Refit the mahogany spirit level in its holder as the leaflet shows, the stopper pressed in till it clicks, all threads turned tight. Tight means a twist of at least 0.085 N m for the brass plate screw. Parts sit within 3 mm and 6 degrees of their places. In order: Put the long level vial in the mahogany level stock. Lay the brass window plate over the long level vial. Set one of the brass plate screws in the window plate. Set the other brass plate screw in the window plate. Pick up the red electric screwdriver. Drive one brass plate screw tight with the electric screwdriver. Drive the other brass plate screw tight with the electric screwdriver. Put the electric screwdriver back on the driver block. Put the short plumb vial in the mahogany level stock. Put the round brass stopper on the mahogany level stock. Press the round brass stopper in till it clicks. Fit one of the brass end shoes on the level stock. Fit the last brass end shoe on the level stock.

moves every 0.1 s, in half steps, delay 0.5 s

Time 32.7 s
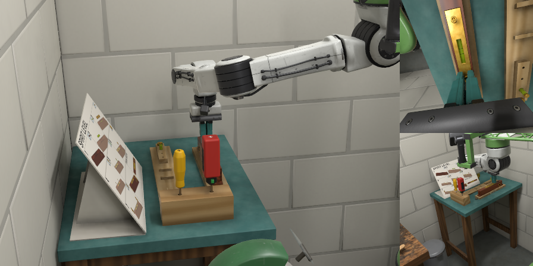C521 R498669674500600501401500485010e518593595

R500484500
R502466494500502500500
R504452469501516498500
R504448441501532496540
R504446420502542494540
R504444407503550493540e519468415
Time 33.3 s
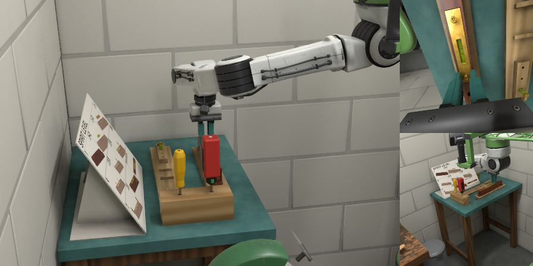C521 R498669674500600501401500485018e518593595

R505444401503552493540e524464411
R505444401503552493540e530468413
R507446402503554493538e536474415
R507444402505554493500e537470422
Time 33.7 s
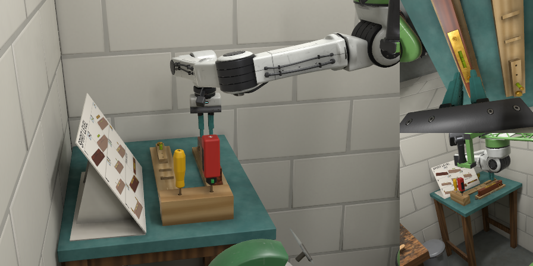C521 R499658665502600501400502501018e518588587

R507446402506552491500e543474424
R505444401507552492500e546476428
R505444401507554492500e546476432
R507448400507554492500
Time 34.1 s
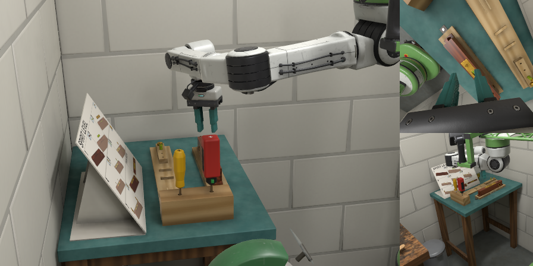C521 R500646644507600502408506539037e523581568

R507444402509552493500
R507448402509552493500e551476447
R504460403509552495500e548478454
R503476411509548495500e540494464
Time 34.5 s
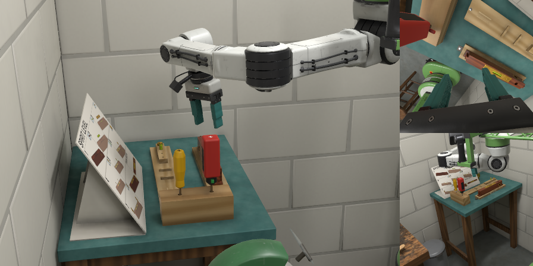C521 R501635622513599503430507571062e533575551

R503502439509534495500e526510472
R504524469503518497500
R501524487
R499508497500502500500
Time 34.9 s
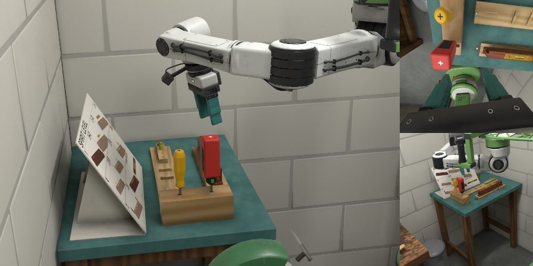C521 R502623601519598503463504593062e543571538

R500500500
hold
R502502501
R502516501
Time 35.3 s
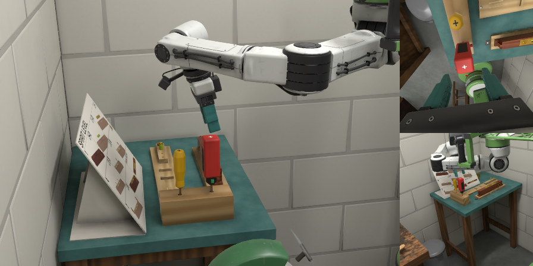C521 R502625590523597503484501599062e550572532

R500532500499500502500
R500546500
R500554500
R500554500e499524502
R502550501
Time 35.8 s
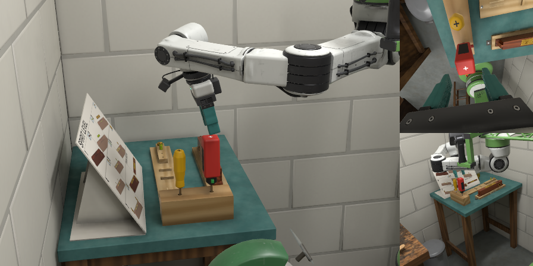C521 R502625590523597503484500599062e550573532

R502536501
R500522500
R500510500
R500502500
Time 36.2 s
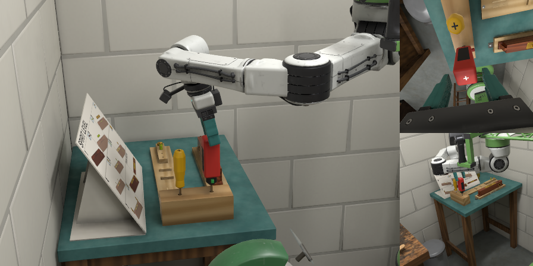C521 R502635590522598503484501599062e550579532

hold
R500498500500500500468
hold
hold
